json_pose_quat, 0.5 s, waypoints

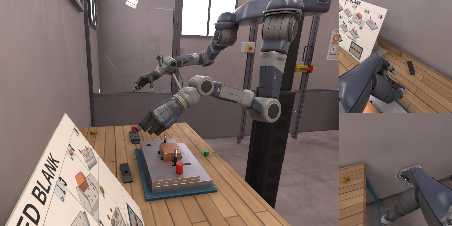R 520 -331 987, 35 51 -79, 82 -57 0, 96, tips 15 -12 123, 21 106 124, 4 106 125, -13 107 122, -28 104 102. L 606 287 972, 59 -41 -70, -58 -82 0, 24, tips 15 -20 124, 15 -74 125, 6 -44 74, -10 -41 66, -22 -39 59. Base. Camera 692 967 1212, -24 -93 -27, -97 24 3
{"right": {"position": [0.520, -0.331, 0.987], "rotation": [0.153, -0.839, -0.435, -0.288], "gripper": 0.096, "thumb": [0.015, -0.012, 0.123], "index": [0.021, 0.106, 0.124], "middle": [0.004, 0.106, 0.125], "ring": [-0.013, 0.107, 0.122], "little": [-0.028, 0.104, 0.102]}, "left": {"position": [0.606, 0.287, 0.972], "rotation": [0.117, 0.878, -0.280, 0.371], "gripper": 0.024, "thumb": [0.015, -0.020, 0.124], "index": [0.015, -0.074, 0.125], "middle": [0.006, -0.044, 0.074], "ring": [-0.010, -0.041, 0.066], "little": [-0.022, -0.039, 0.059]}, "base": [0.000, 0.000, 0.000]}

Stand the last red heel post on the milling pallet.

{"left": {"position": [0.588, 0.099, 0.948], "rotation": [0.139, 0.861, -0.323, 0.367], "thumb": [0.015, -0.019, 0.124], "index": [0.015, -0.073, 0.125], "little": [-0.021, -0.039, 0.059]}}
